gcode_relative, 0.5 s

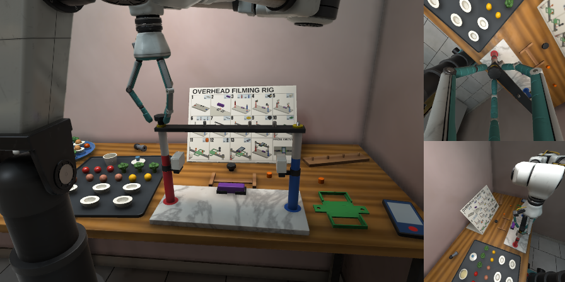R 302 -132 1069, 0 -1 -100, 29 -96 1, 40, tips 0 -26 199, 23 13 199, -23 13 199. Base. Camera -346 -366 1253, 92 15 -35, 14 -99 -5

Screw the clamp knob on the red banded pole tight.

G91 G1 X0.2 Y-0.3 Z0.0 A0.0 B0.4 C55.5 S39.7
